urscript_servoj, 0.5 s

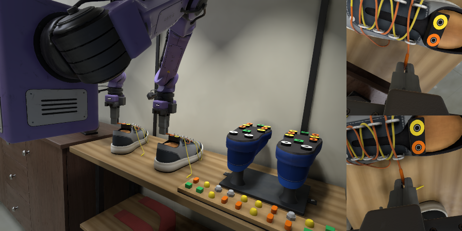R joints 127 3 38 93 -27 -58 153, 493 -37 915, 0 1 -100, -99 -10 0, 4. L joints 130 44 35 115 -53 -69 6, 453 227 914, -1 0 -100, -90 -43 0, 4. Torso joints 753. Base. Camera -131 -578 1124, 77 61 -17, 63 -78 5
servoj([2.2132, 0.0546, 0.6592, 1.6300, -0.4708, -1.0044, 2.6688]) # right
rq_move(245) # right
servoj([2.2692, 0.7753, 0.6184, 2.0080, -0.9233, -1.2053, 0.1133]) # left
rq_move(245) # left
set_torso([0.753])
set_base([0.000, 0.000, 0.0000])

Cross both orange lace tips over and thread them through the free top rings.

servoj([2.0739, 0.1446, 0.8667, 1.8107, -0.7373, -1.0317, 2.0477]) # right
rq_move(255) # right
servoj([2.4690, 0.7164, 0.3327, 2.2727, -0.9655, -0.9899, 1.0684]) # left
rq_move(255) # left
